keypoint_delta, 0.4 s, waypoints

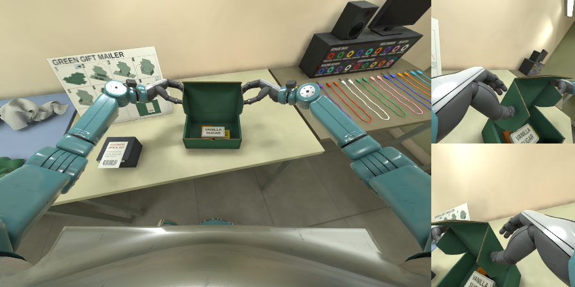R 114 387 477, -90 43 -9, -11 -2 99, 47, tips 14 16 124, 21 77 126, 4 78 125. L -133 387 475, 89 41 -17, -20 3 -98, 40, tips 14 -20 124, 21 -74 125, 4 -76 125. Base. Head 0 57. Camera 566, 0 84 54, 100 0 0

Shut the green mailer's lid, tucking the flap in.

R478507521508486485502487409t503526495i500483497m500490498 L515505514494491492494492436t502484498i499511499m500508499 B500500500
